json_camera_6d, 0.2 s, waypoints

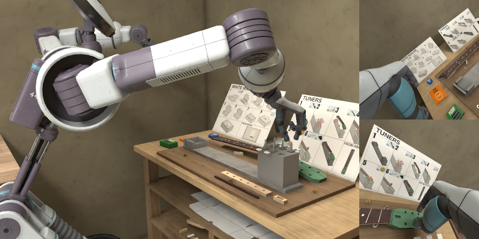R 426 63 1407, 10 97 22, 99 -12 6, 6, tips 21 39 154, 24 77 155, 9 54 93. L -73 -215 1879, 4 97 23, -94 12 -33, 42, tips 21 -15 153, 21 -100 155, 9 -54 93. Base. Camera 566, -4 -97 -23
{"right": {"position": [0.426, 0.063, 1.407], "rotation": [-0.083, -0.215, 0.973, 0.991, -0.118, 0.058], "gripper": 0.006, "thumb": [0.021, 0.039, 0.154], "index": [0.024, 0.077, 0.155], "middle": [0.009, 0.054, 0.093]}, "left": {"position": [-0.073, -0.215, 1.879], "rotation": [0.347, 0.200, -0.916, -0.937, 0.118, -0.329], "gripper": 0.042, "thumb": [0.021, -0.015, 0.153], "index": [0.021, -0.100, 0.155], "middle": [0.009, -0.054, 0.093]}, "base": [0.000, 0.000, 0.000]}

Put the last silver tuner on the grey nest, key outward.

{"right": {"position": [0.431, 0.071, 1.425], "rotation": [-0.379, -0.205, 0.902, 0.920, -0.185, 0.344], "gripper": 0.006, "thumb": [0.021, 0.039, 0.154], "index": [0.024, 0.077, 0.155], "middle": [0.009, 0.054, 0.092]}, "left": {"position": [-0.074, -0.215, 1.879], "rotation": [0.347, 0.200, -0.916, -0.937, 0.115, -0.329], "gripper": 0.042, "thumb": [0.021, -0.015, 0.154], "index": [0.021, -0.101, 0.155], "middle": [0.009, -0.055, 0.093]}, "base": [0.000, 0.000, 0.000]}
